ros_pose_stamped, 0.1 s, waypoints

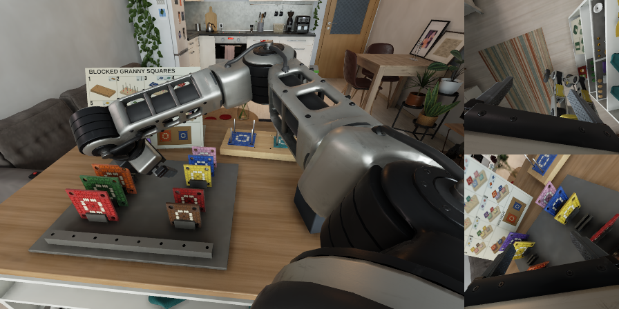R 504 -312 147, 36 -62 -70, -89 0 -46, 110. L 290 330 241, 0 0 -100, 0 -100 0, 110. Base. Head -53 34. Camera 93 -71 448, 49 -66 -56, -80 -60 0
right_pose: {position: {x: 0.5039, y: -0.3120, z: 0.1474}, orientation: {x: 0.593, y: -0.705, z: 0.383, w: 0.064}}
right_gripper: {position: 0.1100}
left_pose: {position: {x: 0.2901, y: 0.3297, z: 0.2409}, orientation: {x: -1.000, y: -0.001, z: -0.001, w: 0.001}}
left_gripper: {position: 0.1100}
base: {forward: 0.0000, left: 0.0000, turn_left: 0.000}
head: {pan: -0.932, tilt: 0.596}

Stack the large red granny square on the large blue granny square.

right_pose: {position: {x: 0.5285, y: -0.2539, z: 0.1478}, orientation: {x: 0.707, y: -0.593, z: 0.362, w: 0.127}}
left_pose: {position: {x: 0.2894, y: 0.3293, z: 0.2398}, orientation: {x: -1.000, y: 0.000, z: 0.000, w: 0.000}}
base: {forward: 0.0000, left: 0.0000, turn_left: 0.001}
head: {pan: -0.930, tilt: 0.595}
